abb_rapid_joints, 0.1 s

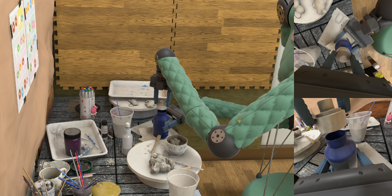R joints -15 1 6 117 51 -44 130, 635 -211 504, 84 45 -30, 47 -88 0, 72. L joints 47 3 -65 97 46 -110 135, 630 -216 613, 1 0 -100, -87 50 -1, 46. Torso joints 484. Camera 899 1420 1365, -11 -91 -41, -99 10 4
T_ROB_R: MoveAbsJ [-15.3,1.0,6.3,117.3,51.2,-44.1,129.7], vmax, fine, tool0;
T_ROB_R: g_MoveTo 72.2;
T_ROB_L: MoveAbsJ [46.8,3.2,-65.1,96.7,45.6,-110.3,134.9], vmax, fine, tool0;
T_ROB_L: g_MoveTo 46.4;
Set_torso [484.2];

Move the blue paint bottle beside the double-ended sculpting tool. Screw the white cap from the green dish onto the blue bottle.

T_ROB_R: MoveAbsJ [-15.4,0.9,6.3,117.2,51.2,-44.0,129.6], vmax, fine, tool0;
T_ROB_R: g_MoveTo 62.2;
T_ROB_L: MoveAbsJ [47.9,4.0,-66.7,96.5,47.0,-108.7,135.8], vmax, fine, tool0;
T_ROB_L: g_MoveTo 36.6;
Set_torso [485.5];
